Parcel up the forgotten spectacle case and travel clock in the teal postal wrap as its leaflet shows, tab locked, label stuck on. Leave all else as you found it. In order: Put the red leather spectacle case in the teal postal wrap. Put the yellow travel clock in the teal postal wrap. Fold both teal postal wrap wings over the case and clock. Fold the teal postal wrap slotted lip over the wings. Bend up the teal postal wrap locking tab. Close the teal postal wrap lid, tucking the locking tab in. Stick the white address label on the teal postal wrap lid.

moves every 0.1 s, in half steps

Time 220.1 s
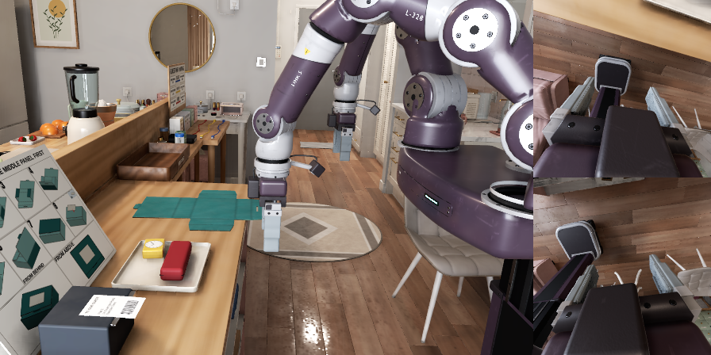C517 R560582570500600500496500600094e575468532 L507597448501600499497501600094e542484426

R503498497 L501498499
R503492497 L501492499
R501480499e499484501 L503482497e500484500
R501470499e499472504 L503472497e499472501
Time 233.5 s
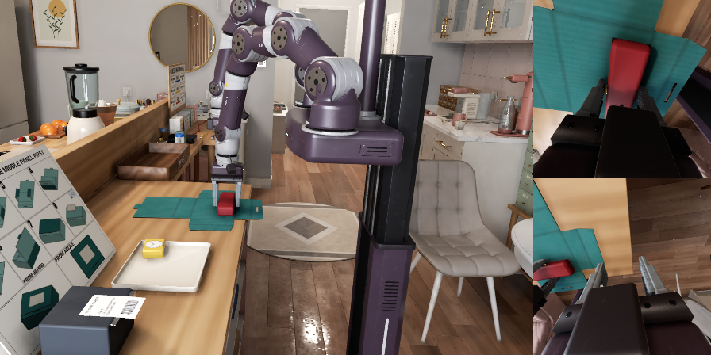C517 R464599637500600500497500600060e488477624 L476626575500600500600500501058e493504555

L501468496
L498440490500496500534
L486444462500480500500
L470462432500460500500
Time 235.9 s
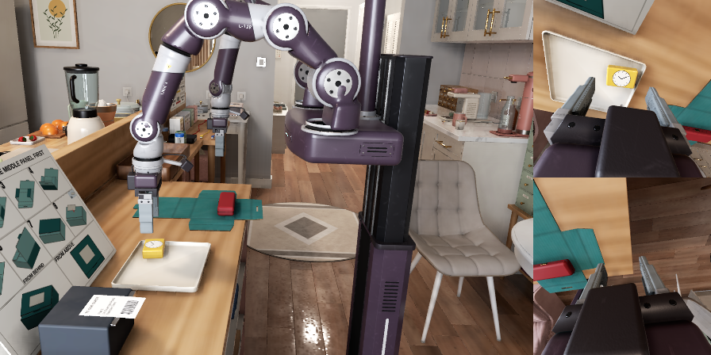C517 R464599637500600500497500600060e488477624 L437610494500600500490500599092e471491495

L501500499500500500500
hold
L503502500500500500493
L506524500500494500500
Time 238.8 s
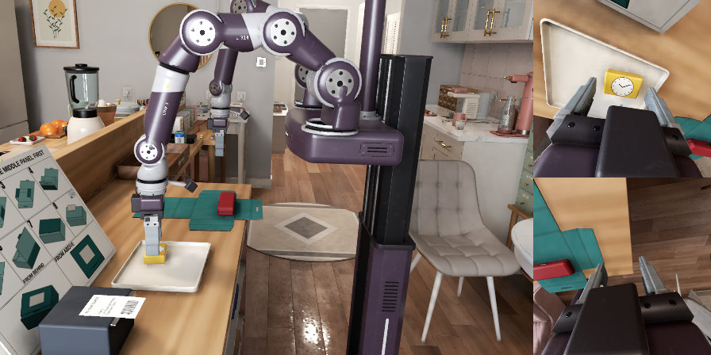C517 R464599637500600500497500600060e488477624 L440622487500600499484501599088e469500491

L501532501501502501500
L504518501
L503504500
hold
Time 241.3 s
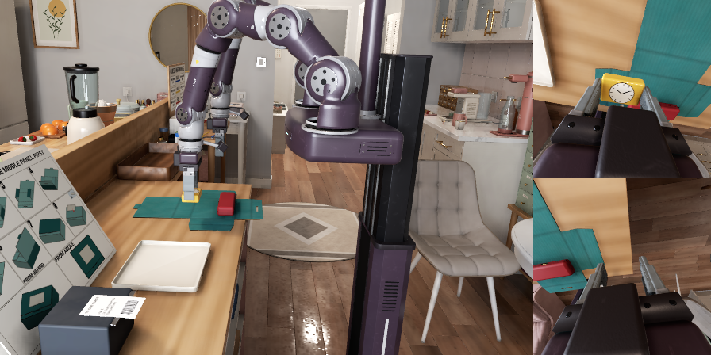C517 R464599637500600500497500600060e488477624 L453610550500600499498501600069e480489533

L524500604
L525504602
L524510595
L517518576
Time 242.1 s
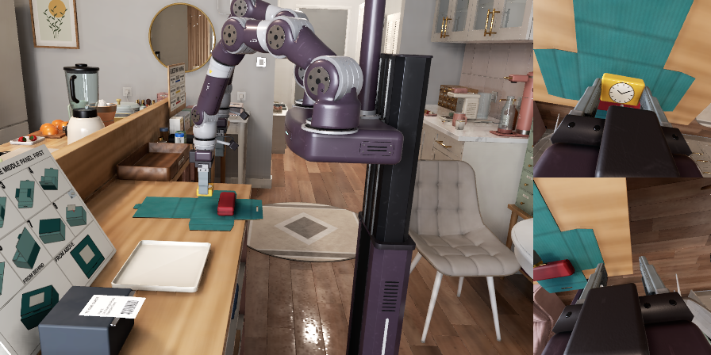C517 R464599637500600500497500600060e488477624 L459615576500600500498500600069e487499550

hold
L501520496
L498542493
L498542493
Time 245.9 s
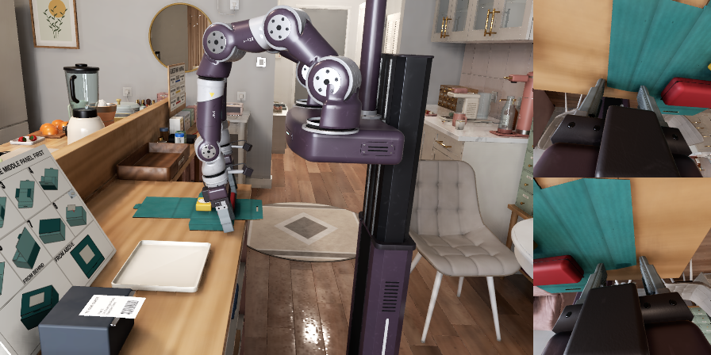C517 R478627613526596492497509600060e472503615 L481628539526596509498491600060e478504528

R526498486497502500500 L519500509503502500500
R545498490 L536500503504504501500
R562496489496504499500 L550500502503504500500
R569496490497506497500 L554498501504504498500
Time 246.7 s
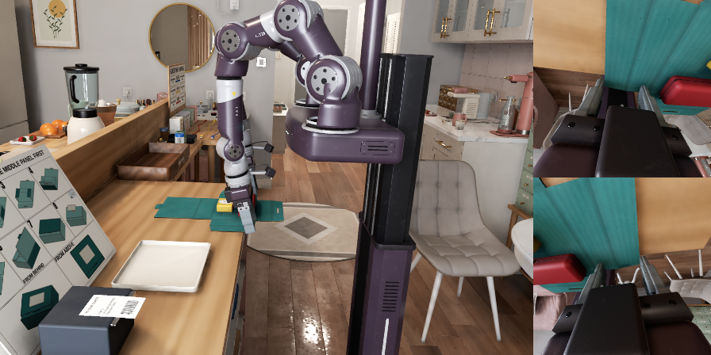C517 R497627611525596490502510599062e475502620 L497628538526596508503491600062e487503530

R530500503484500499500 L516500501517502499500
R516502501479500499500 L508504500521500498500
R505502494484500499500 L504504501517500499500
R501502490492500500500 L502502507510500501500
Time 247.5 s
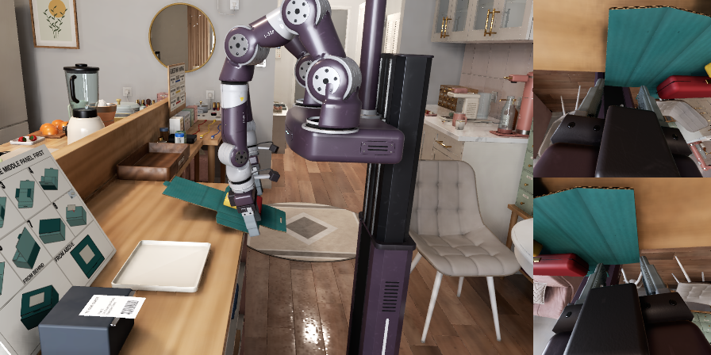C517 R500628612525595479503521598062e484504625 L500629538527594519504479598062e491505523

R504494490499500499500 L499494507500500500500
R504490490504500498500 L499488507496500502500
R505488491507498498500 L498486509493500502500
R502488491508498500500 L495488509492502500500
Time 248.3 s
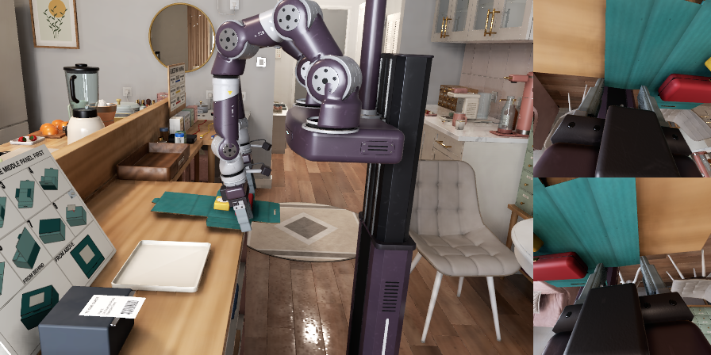C517 R493626611525596488503512599062e477501619 L492626538527596510504489599062e484502528

R450498495 L444496511
R453498495 L445496509
R457498496 L449498511
R463498493 L456498509
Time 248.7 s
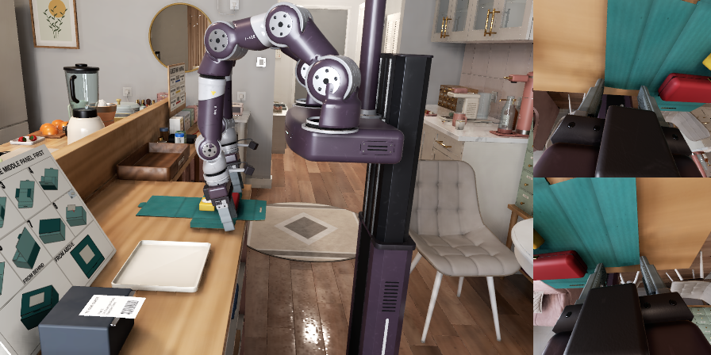C517 R482626612525596487503512599062e475501617 L481626539527596510504488599062e478503527

R480498492 L473496508
hold
hold
hold
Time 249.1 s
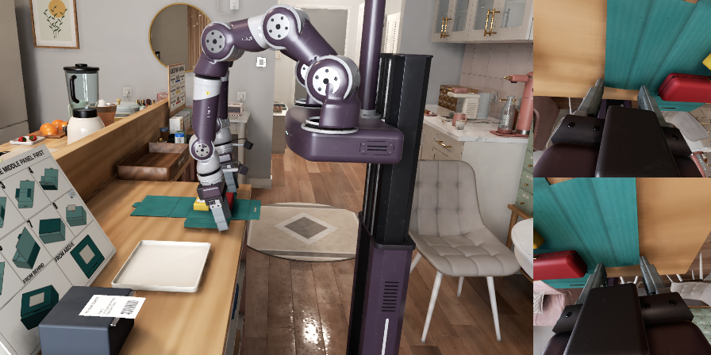C517 R479626612525596487503513599062e474501616 L478626539527596510504489599062e477503527

R505500488503500500500 L499498510499502501500
R504500484508500500500 L498498514493500502500
R504496484507498498500 L499496516493500502500
R505492483504498498507 L498490517499500501507
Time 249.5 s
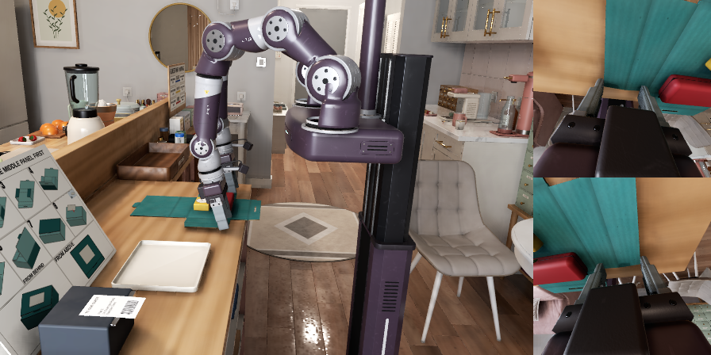C517 R478625611525597494503505600063e473501613 L479626539527596503504496600063e478503530

R505486483 L497484519501502501500
R506480481496498499500 L495478520504502501500
R506480476 L495476526
R506482473 L497476530
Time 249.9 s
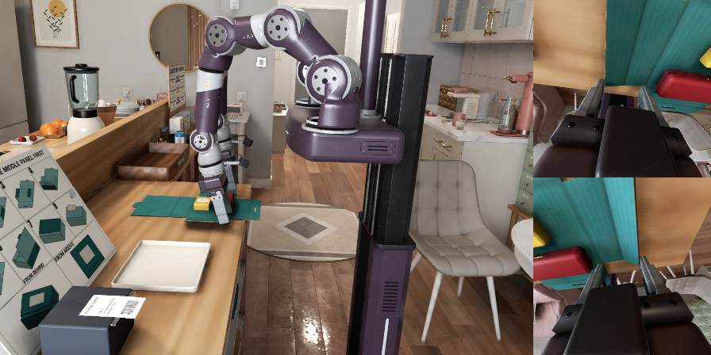C517 R479621609525597497502503600061e474497609 L478622541527596501504498600062e479499532

R503484470 L499480534
R500486470 L500484535
R500490467 L501490534501500501514
R503496467500500500515 L503496532
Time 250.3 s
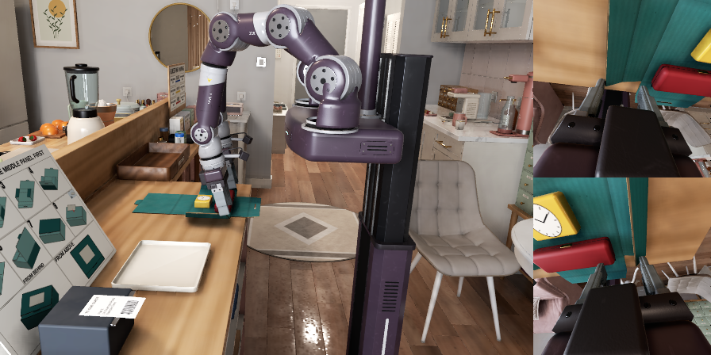C517 R479618603526596495502505600060e474494605 L478619548526596503504496600063e481497535

R503498479 L502498521503500500497
R503498494499502501485 L503498503
R501500517 L501498479
R500500535497500500500 L498498460
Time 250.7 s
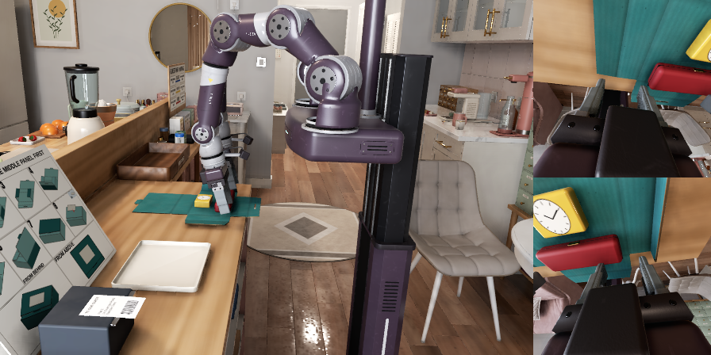C517 R479618602525597494503505600060e474494604 L478619549526596504504495600060e481497535

R496496540497500503500 L497496451502500504500
R489494533499500507500 L492494452502500507500
R469494515501500514500 L484496455502498513500
R452494499501500520500 L477498460501498520500
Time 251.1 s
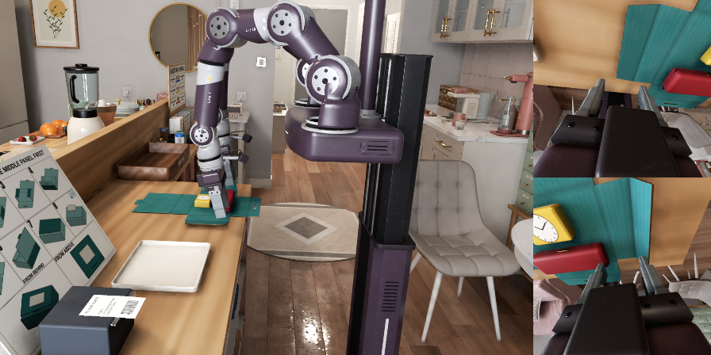C517 R475618609520598493503507600060e475493611 L476619539521598506504493600060e480495528

R446496491500502524500 L473500461500498524500
R447496492500502524500 L473500464500498524500
R456496495501502520500 L477498468499500521500
R466496496502502515500 L485498475501500517500
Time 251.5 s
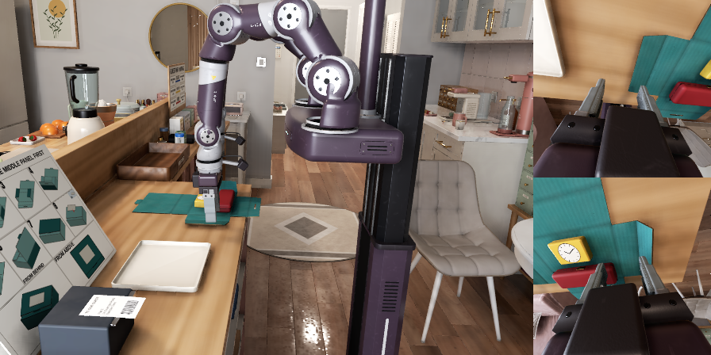C517 R464617608504600493503507600060e477492609 L470619532505600506504493600060e482493522

R481496497502500510500 L494498486
hold
L501500499499500501500
R500498500499500501534 L501500499499500501460
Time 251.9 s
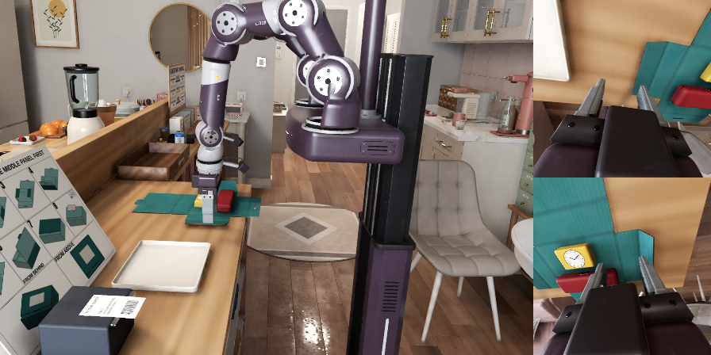C517 R461617607500600493503507600060e478492608 L468619530501600507504493600060e484493521

L501498499500500500460
L503498500500500500460
R504498498 L503500500500500500480
hold
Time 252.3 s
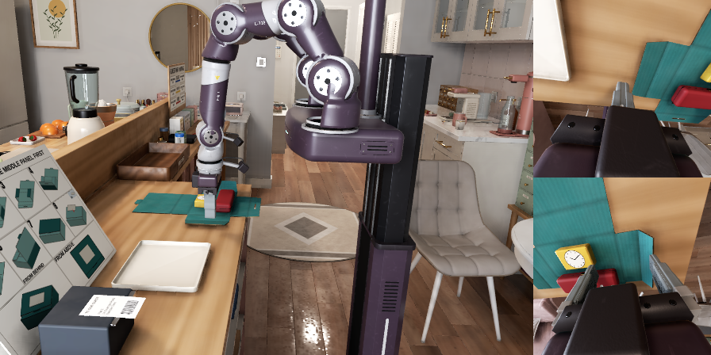C517 R461617607499600493503507600094e479492608 L469619530501600506504494600000e483493521

L501498499
hold
hold
hold
R500500492504502498460 L487500526502500491540
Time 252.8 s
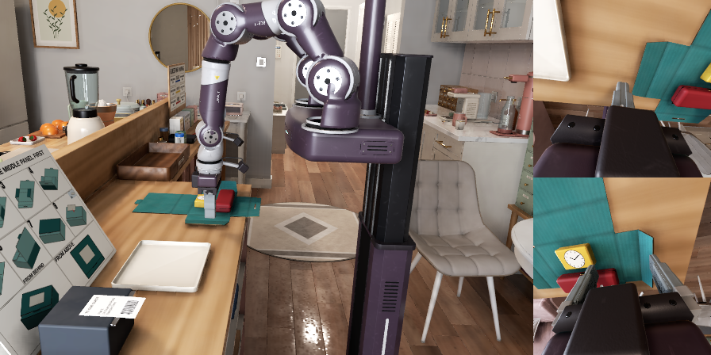C517 R461617607499600493503507600094e479492608 L468619531502600507504493600000e483493521

R497502486510502498460 L471502552505502483540
R494508486513500498460 L467510559505502477540
R495518485508500500490 L470516554503502479523
R499534486e487512488 L483524536504500487500e477538519
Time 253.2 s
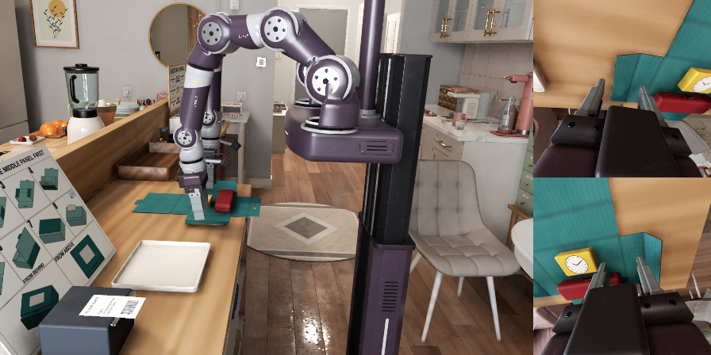C517 R459621604501600500504500600050e471493604 L461622543517598509504490599060e476499527

R503544494e487546493 L498530517503500497500
R503538497 L505524507
R501524499 L503514503
R501520499 L501510501
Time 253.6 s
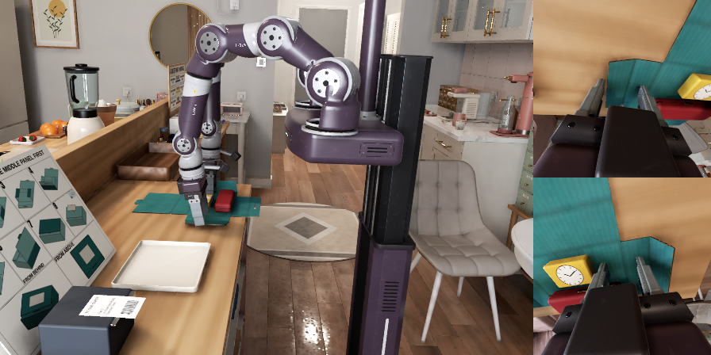C517 R460628604500600500504500600050e469501603 L461627545517598509504490599060e474504529

R501518499 L500508503
R501516499 L500506508
Re511518497 L502502513
Re514516497 L499500510
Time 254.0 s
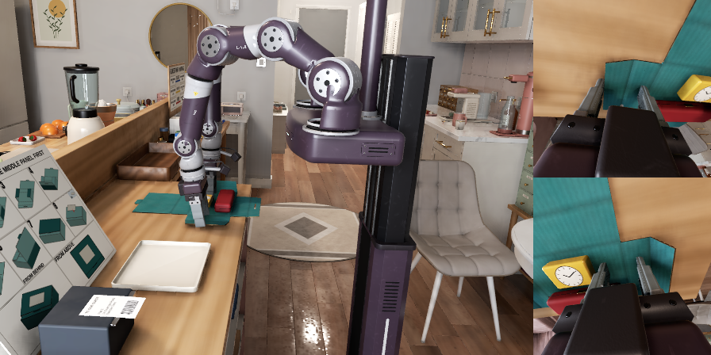C517 R460628604500600500504500600050e469502603 L461628546517598509504490599062e474506530

Re508516497
Re507516495
Re507516495
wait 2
L499492513
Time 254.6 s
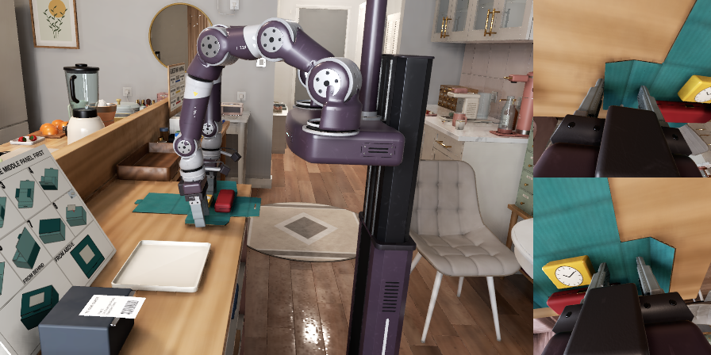C517 R460628604500600500504500600050e469502603 L461628546517598509504491599062e474506531

L499488516
L499488518500500500500
L499488521497500500500
L499486521497500500500
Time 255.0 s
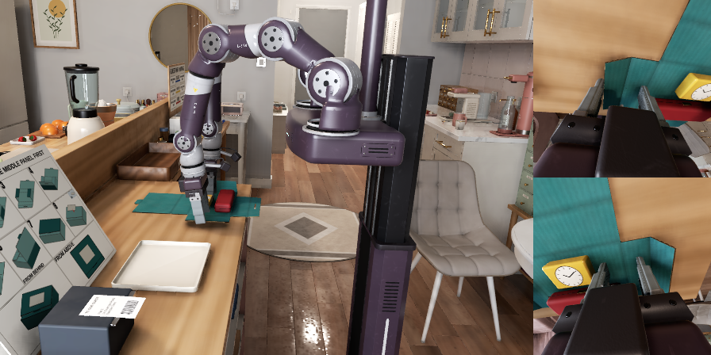C517 R460628604500600500504500600050e469502604 L462625547517598505504494600063e475504532

L499484521499500499500
L500482524
L501480528
L500482533504500501500
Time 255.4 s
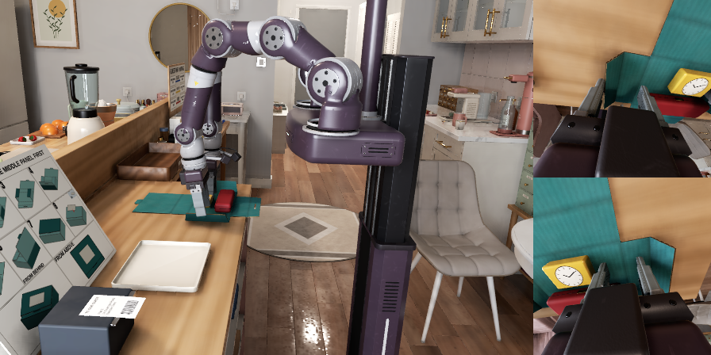C517 R460628604500600500504500600050e469502603 L462621550517598503504496600061e476501535

L500486535
L502492537
L501496534
L501498520
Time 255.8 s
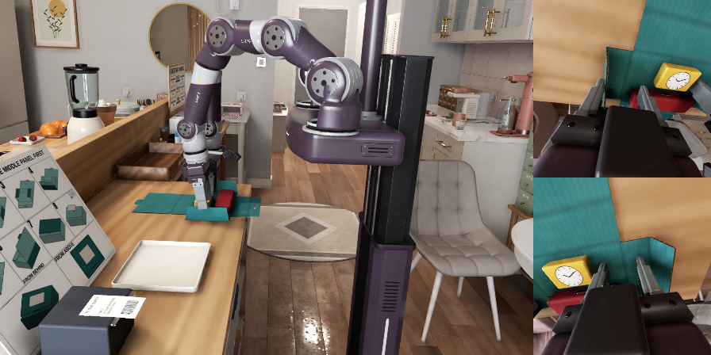C517 R460628604500600500504500600050e469502603 L462619558517599504504496600061e478500538

L500500503
L499500480
L498500463
L498498455503500500500
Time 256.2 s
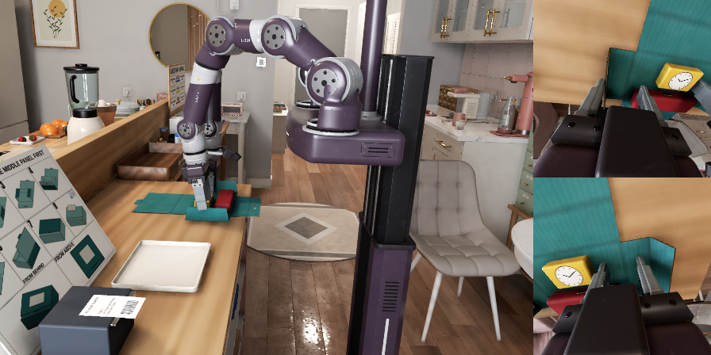C517 R460628604500600500504500600050e469502603 L462619554517599504504495600060e478500536

R501512499 L499494453503500500500
R501492499 L508494459503500506500
R501470499 L521498462502498513500
R501448499 L527498462501498517500
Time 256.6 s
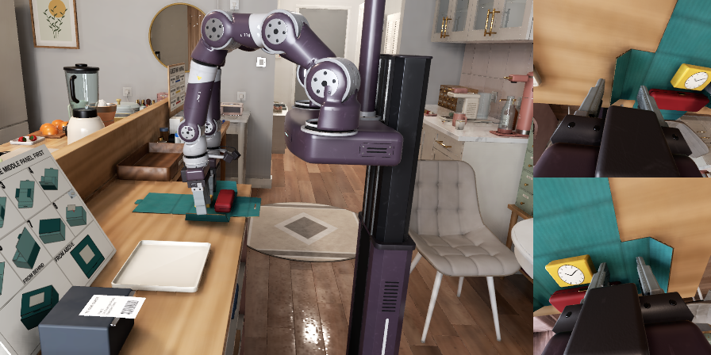C517 R459626604500600500503500600050e470499603 L463619545512599507504492600060e478496530

R504442501 L530496462499498516500
R508458512497500500500 L526496466499500513500
R507476525494500500500e507482531 L520498472499500513500
R506490532492500500500e507492539 L512500481500500508460e514498494
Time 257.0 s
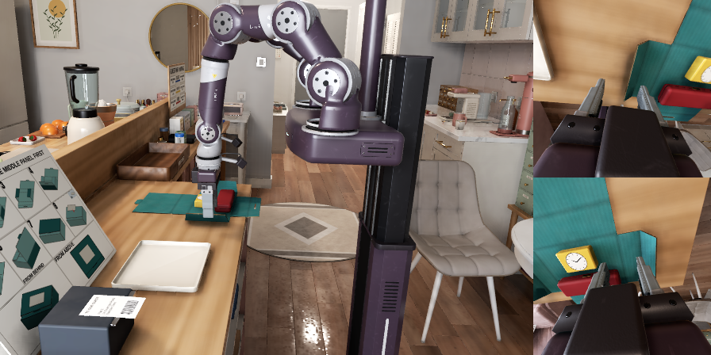C517 R460616607500600498504502600050e473491606 L468618538501600507504493600060e483493527

R507496537492500500500e504500525 L507502490500500503460e507502493
R507498528494500500540 L504502496500500500460
R505498513497500500540 L504498498500500500476
R506498500500500500523
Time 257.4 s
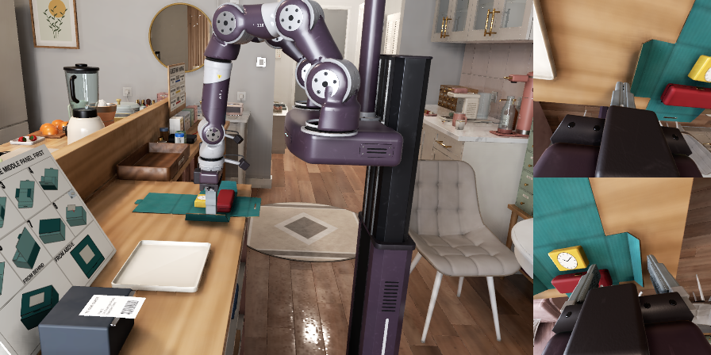C517 R461616613500600493504507600090e476490613 L469618537500600507504493600000e484493526

R506500497500500500500
hold
R501500499 L501500499
hold
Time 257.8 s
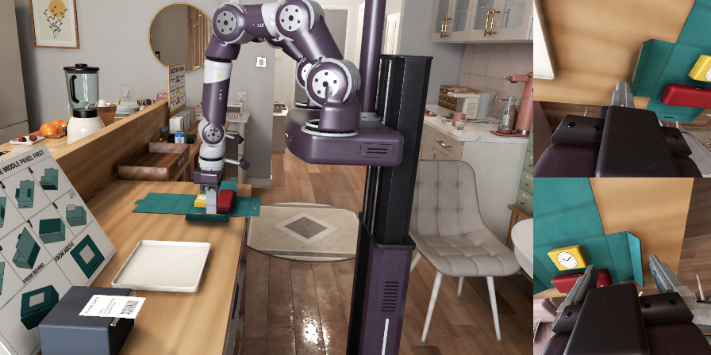C517 R461616613500600493504507600094e476491613 L469618537500600507504493600000e484493526

hold
hold
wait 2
R503520494 L501522501
R502540491 L500544506500498500500
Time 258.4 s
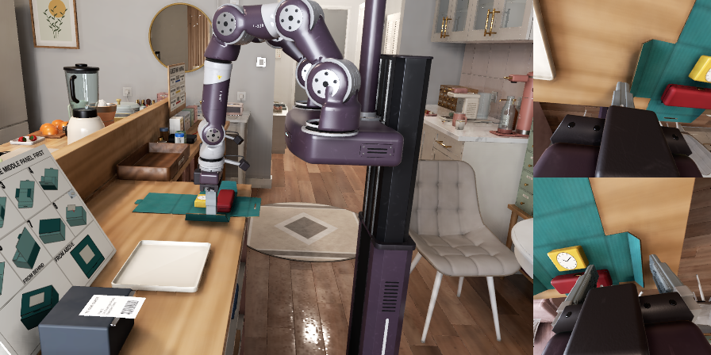C517 R461618612500600493504507600094e475492612 L469620537500600507504493600000e484495526

R501540487 L500542508
R502528486 L502528513500500500500
R502508483 L505508515
R501490482 L504488520
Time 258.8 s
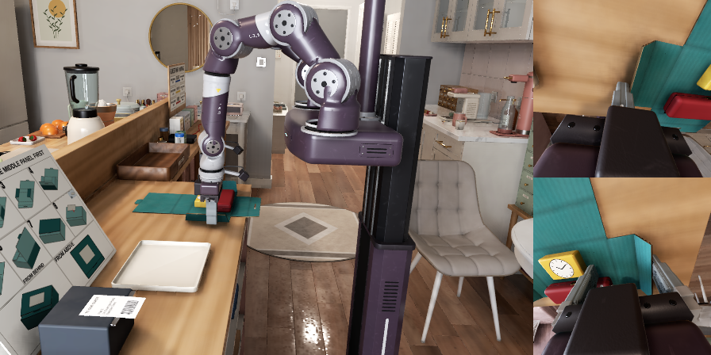C517 R461624609500600493504507600094e474498610 L469627540501600507504493600000e483501529

R503482479 L502478521
R502480477 L504478522
R500478476497500500500 L502476524503500500500
R500474476494500500500 L503476527506500500500
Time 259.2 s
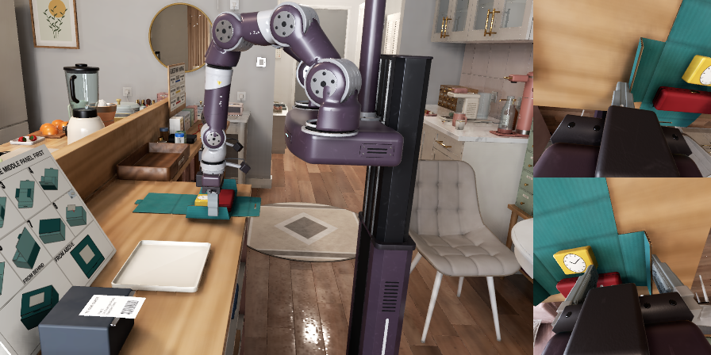C517 R461620605500600493504507600094e475495607 L469622545500600507503493600000e483497532

R502470472492500500500 L503474530508500500500
R501468466489500500500 L503472532513500501500
R503470462489500500500 L503472535513500501500
R501474460489500500500 L503476538511502500500
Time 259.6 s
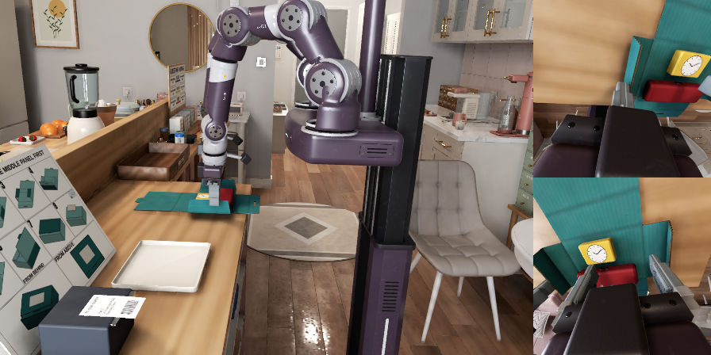C517 R461614598499599486504514599094e478490604 L469617553500599515503485599000e488493532

R498482460489500500500 L503484541510502498500
R497488459489500500500 L502490542510500498500
R498494460492500500500 L502496540511500500500
R501498466492500500500 L503500535510500501500
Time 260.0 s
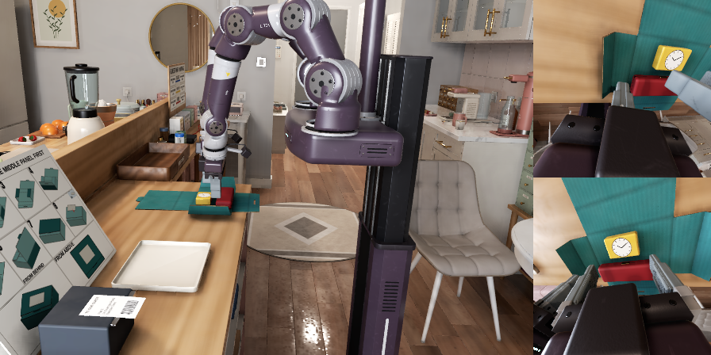C517 R460612590499598479504521598094e480488600 L469615562501598522504478598000e491494534

R503498479 L502502521
R502498491 L503500506503500500500
hold
hold
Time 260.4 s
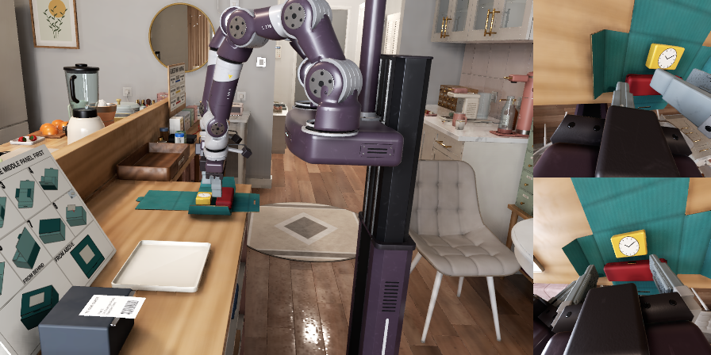C517 R460612587499597476504524597094e480489599 L470615565501597524504476597000e492495534

hold
hold
R502496524496500502500 L502500486506500500500
R501494552492498500500 L502500472513498501500
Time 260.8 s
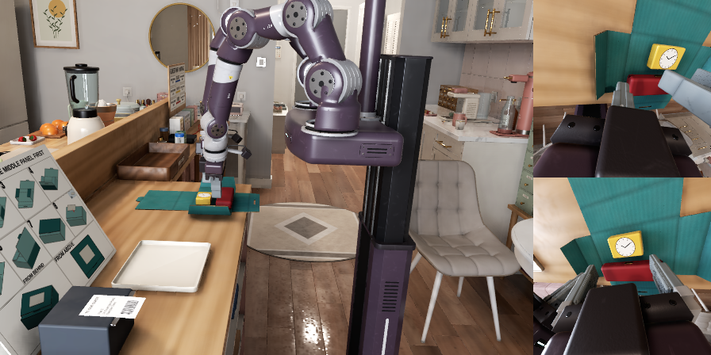C517 R460611591499597474503526597094e481489602 L470615563501596527503473596000e492495532

R499494575487498499500 L501500460518498501500
R498494588486498501500 L502502450523498499500
R498492593486496501500 L501504446523496499500
R501492593486496501500 L501504449523496499500
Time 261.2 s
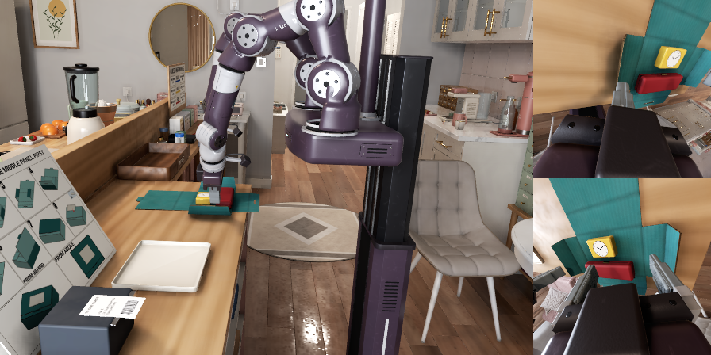C517 R459610610500593463501537593094e483491619 L469616552500591542501458591000e496500518

R501500582487498499500 L501508457521498501500e491518454
R500508562487498499500 L502514469518498501500
R500524527489500500500e500520530 L501528493514500499500e481534485
R500538494492500500500e492518514 L501540514510500501500e479544505
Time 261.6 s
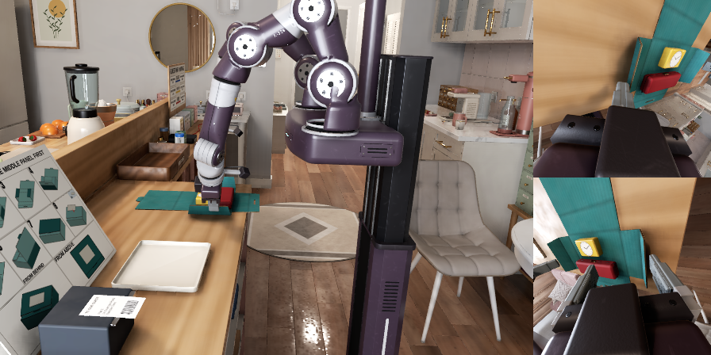C517 R459613621500589455500545589094e484498631 L469621549500584554500446584000e493505511

R501542482492500500500 L502542521507500501500
R501534482492500500500e492526506 L502534518507500501500e481536512
R504518487 L503518511
hold
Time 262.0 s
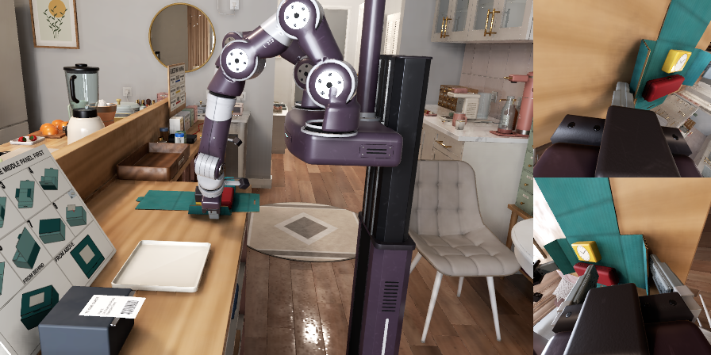C517 R459620618500587451500549587094e481505633 L469627552500582557500443582000e490513513

hold
R503498497500500500500
R501498499 L501500499
hold
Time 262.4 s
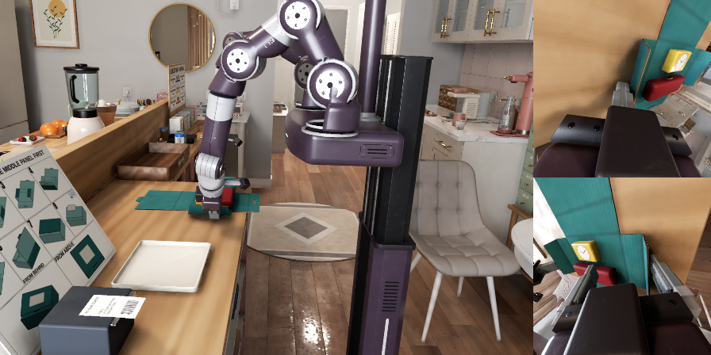C517 R459620618500587450500550587094e481505633 L469627552500582557500443582000e490513513

R501498499
R502500491 L502502507501500499500
R502502486 L504502517
R501500484508500500500 L505494515494498500500
